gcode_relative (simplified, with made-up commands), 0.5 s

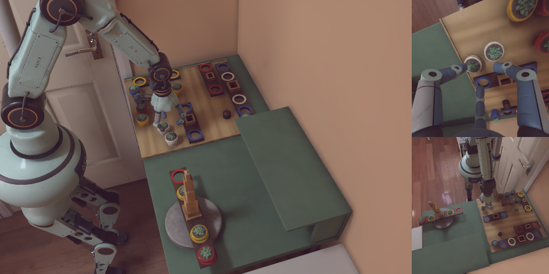R 400 66 104, 0 0 -100, 61 79 0, 55, tips 0 -36 146, 31 18 146, -31 18 146. Base. Camera 473 -900 1130, 4 65 -76, 99 -11 -4

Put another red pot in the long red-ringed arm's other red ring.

G91 G1 X-21.4 Y114.9 Z-11.2 A0.0 B0.0 C11.2 S54.7
